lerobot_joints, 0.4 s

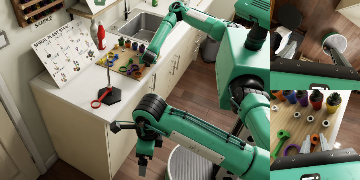R joints 91 42 -117 110 -120 105 152, 542 -336 39, 13 -70 -71, -98 -18 0, 27. L joints 5 108 10 104 111 -100 16, 436 547 335, 0 0 -100, 0 -100 0, 110. Torso joints 697. Base. Camera 415 933 979, 11 -72 -69, -98 -18 3
{"right_j1.pos": 91.1, "right_j2.pos": 41.5, "right_j3.pos": -116.8, "right_j4.pos": 110.4, "right_j5.pos": -120.4, "right_j6.pos": 105.3, "right_j7.pos": 152.1, "right_grip.pos": 25, "left_j1.pos": 5.5, "left_j2.pos": 107.7, "left_j3.pos": 9.6, "left_j4.pos": 103.8, "left_j5.pos": 111.1, "left_j6.pos": -99.9, "left_j7.pos": 16.4, "left_grip.pos": 100, "t1.pos": 697.5, "forward.pos": 0.0, "left.pos": 0.0, "turn_left.pos": 0.0}

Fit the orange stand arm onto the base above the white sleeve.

{"right_j1.pos": 98.2, "right_j2.pos": 39.3, "right_j3.pos": -114.6, "right_j4.pos": 113.5, "right_j5.pos": -117.9, "right_j6.pos": 106.8, "right_j7.pos": 144.4, "right_grip.pos": 0, "left_j1.pos": 5.5, "left_j2.pos": 107.6, "left_j3.pos": 9.6, "left_j4.pos": 103.9, "left_j5.pos": 111.1, "left_j6.pos": -99.9, "left_j7.pos": 16.4, "left_grip.pos": 100, "t1.pos": 698.1, "forward.pos": 0.0, "left.pos": -0.1, "turn_left.pos": 0.0}
